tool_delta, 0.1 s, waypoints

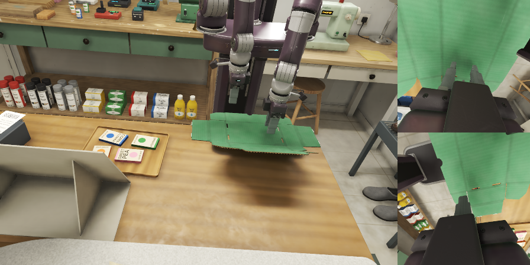R 170 555 910, 1 100 0, -4 0 -100, 0. L 310 611 825, 0 100 0, 4 0 100, 36. Base. Camera 1473, 4 62 78, 100 -7 0

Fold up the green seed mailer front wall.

R500493498500500500500 L500506497 B434505497
